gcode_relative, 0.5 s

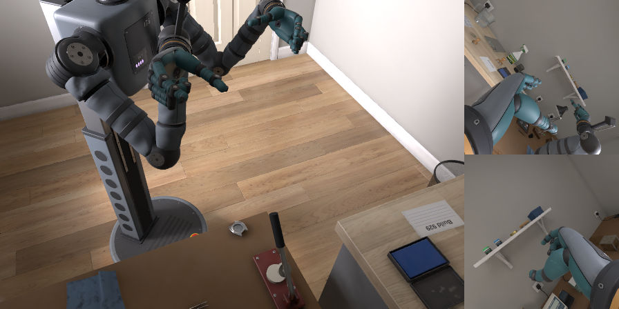R 427 -280 543, 92 -39 -6, -36 -89 29, 45, tips 15 5 124, 16 87 125, 6 44 74, -10 40 66, -21 39 60. L 430 87 471, -14 -98 14, -99 14 1, 96, tips 15 12 123, 21 -106 124, 4 -106 125, -13 -107 122, -28 -104 102. Camera 650 -680 874, -27 64 -72, 92 39 0

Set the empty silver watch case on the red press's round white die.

T1 G91 G1 X25.5 Y49.2 Z-99.7 A4.8 B7.7 C2.8 S41.1
T1 M100 (thumb) 0.0 1.3 -0.1
T1 M100 (index) 0.0 0.7 -0.1
T1 M100 (middle) 1.0 0.0 0.1
T1 M100 (ring) 0.2 -0.2 -0.3
T1 M100 (little) 0.4 -0.1 -1.2
T2 G91 G1 X-0.1 Y0.7 Z0.0
